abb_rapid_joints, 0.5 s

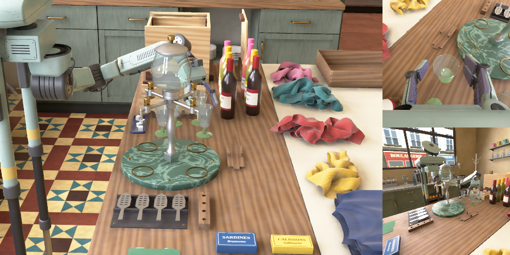R joints -86 71 68 101 69 82 47, 707 174 122, 37 -65 -67, -87 -50 0, 78. Torso joints 617. Base. Camera 671 -1638 858, 0 91 -42, 100 1 2
MoveAbsJ [-86.1,70.9,68.3,100.5,69.5,82.1,47.4], vmax, fine, tool0;
g_MoveTo 77.7;
Set_torso [617.3];
Set_base [0.0,0.0,0.0];

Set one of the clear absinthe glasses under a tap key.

MoveAbsJ [-86.1,70.2,69.0,100.9,70.3,81.4,47.5], vmax, fine, tool0;
g_MoveTo 52.7;
Set_base [0.0,-0.1,0.0];
